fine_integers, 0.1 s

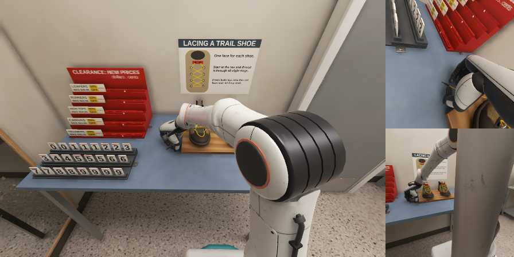R 596 284 -2, -1 0 -100, 72 69 0, 4, tips 24 48 154, 25 84 156, 9 62 105, -14 57 94, -30 55 85. Base. Camera 27 159 587, 78 1 -63, 2 -100 0
59615,28385,-248,-12342,-28830,47,369,2428,4802,15447,2543,8449,15594,916,6154,10528,-1383,5706,9384,-3045,5544,8481,0,0,0

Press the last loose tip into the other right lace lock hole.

59548,28346,-414,-12338,-28818,88,0,2428,5302,15447,2543,8049,15695,902,6234,10530,-1389,5715,9341,-3019,5544,8482,-2,0,1
